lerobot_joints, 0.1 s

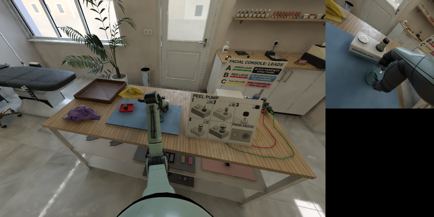R joints -9 36 96 -20 -99 25, 742 49 80, 0 0 -100, 90 -43 0, 49, tips 20 22 149, 31 90 150, 8 90 150, -13 48 78. Torso joints 553. Camera 114 4 691, 75 3 -66, 4 -100 0
{"j1.pos": -8.8, "j2.pos": 35.9, "j3.pos": 96.0, "j4.pos": -20.1, "j5.pos": -99.5, "j6.pos": 25.2, "grip.pos": 43, "thumb_x.pos": 19.6, "thumb_y.pos": 21.7, "thumb_z.pos": 148.6, "index_x.pos": 30.7, "index_y.pos": 90.1, "index_z.pos": 149.7, "middle_x.pos": 8.1, "middle_y.pos": 90.0, "middle_z.pos": 149.7, "ring_x.pos": -13.2, "ring_y.pos": 48.3, "ring_z.pos": 78.2, "t1.pos": 553.4}

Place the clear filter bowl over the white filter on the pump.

{"j1.pos": -8.8, "j2.pos": 35.9, "j3.pos": 96.0, "j4.pos": -20.1, "j5.pos": -99.5, "j6.pos": 25.2, "grip.pos": 29, "thumb_x.pos": 20.6, "thumb_y.pos": 36.5, "thumb_z.pos": 145.8, "index_x.pos": 29.8, "index_y.pos": 83.3, "index_z.pos": 149.0, "middle_x.pos": 8.1, "middle_y.pos": 84.1, "middle_z.pos": 147.9, "ring_x.pos": -13.2, "ring_y.pos": 48.3, "ring_z.pos": 74.2, "t1.pos": 553.4}
